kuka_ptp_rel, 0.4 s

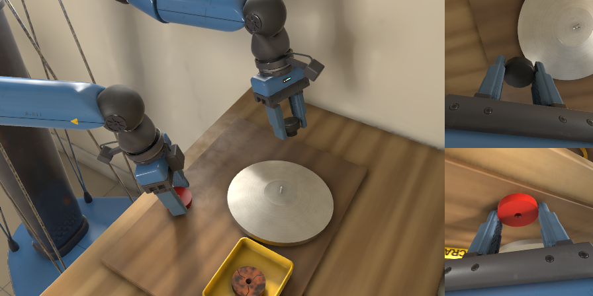R joints -29 -7 92 0 -65 0, 414 -31 27, 30 17 -94, -48 88 0, 53. L joints -6 6 92 0 -78 156, 550 169 108, 34 -3 -94, -47 -87 -14, 40. Torso joints 802. Base. Camera 726 -430 627, -35 64 -69, 88 48 0

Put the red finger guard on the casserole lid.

R: PTP_REL {A1 0.01, A2 0.10, A3 7.93, A4 0.01, A5 -8.04, A6 -0.04}
R: GRIP(41.7)
L: GRIP(28.9)
